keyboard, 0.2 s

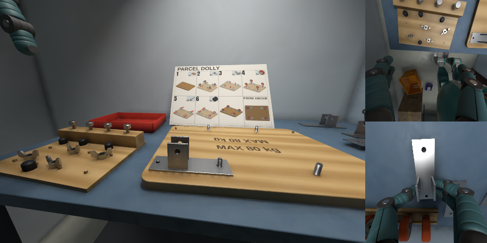R 552 103 302, 0 100 1, 6 -1 100, 28, tips 0 -23 145, 12 22 146, -12 22 146. L -260 -55 173, 0 100 0, 99 0 -13, 126, tips 0 75 145, 12 -74 147, -12 -74 147. Base. Camera 153, 0 25 97, 100 0 0

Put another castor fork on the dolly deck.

R> a36 r14 s14 x15
